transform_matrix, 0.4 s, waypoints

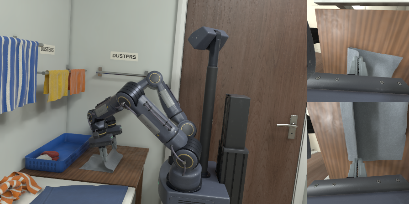R 453 -183 62, -24 0 -97, 97 1 -24, 2. L 453 29 61, -24 0 -97, 97 0 -24, 2. Base. Camera 131 1373 552, 8 -99 -13, -99 -9 8
right matrix: -0.005 0.971 -0.237 0.453 1.000 0.005 0.001 -0.183 0.002 -0.237 -0.971 0.062; gripper: 0.002
left matrix: -0.002 0.971 -0.241 0.453 1.000 0.001 -0.004 0.029 -0.004 -0.241 -0.971 0.061; gripper: 0.002
base: 0.000 0.000 0.000

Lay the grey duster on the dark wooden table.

right matrix: -0.004 0.944 -0.329 0.469 1.000 0.005 0.000 -0.183 0.001 -0.329 -0.944 0.039; gripper: 0.000
left matrix: -0.002 0.945 -0.328 0.469 1.000 -0.001 -0.007 0.029 -0.007 -0.328 -0.945 0.039; gripper: 0.001
